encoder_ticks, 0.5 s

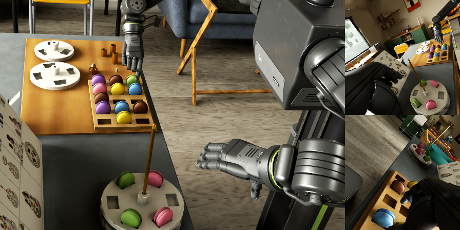R joints 81 79 -104 105 123 -56 -78, 392 -306 89, -3 2 -100, 6 100 2, 28, tips 12 11 105, 13 67 105, 5 36 62, -9 34 55, -18 32 50. L joints -49 69 69 114 128 -80 -34, 336 375 298, -3 -36 -93, -66 71 -25, 81, tips 13 10 103, 18 -89 104, 3 -90 105, -11 -90 102, -24 -88 86. Torso joints 774. Base. Camera 616 906 804, -24 -79 -57, -97 19 14
2969,2952,865,3246,3448,1413,1155,28,12,11,105,13,67,105,5,36,62,-9,34,55,-18,32,50,1485,2832,2836,3345,3506,1142,1656,81,13,10,103,18,-89,104,3,-90,105,-11,-90,102,-24,-88,86,774,0,0,2048

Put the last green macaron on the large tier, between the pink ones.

2939,2967,875,3171,3470,1361,1008,28,12,11,105,13,67,105,5,36,63,-9,34,55,-18,32,50,1485,2833,2836,3345,3506,1142,1656,81,13,10,103,18,-89,104,3,-90,105,-11,-90,102,-24,-88,86,774,0,0,2048
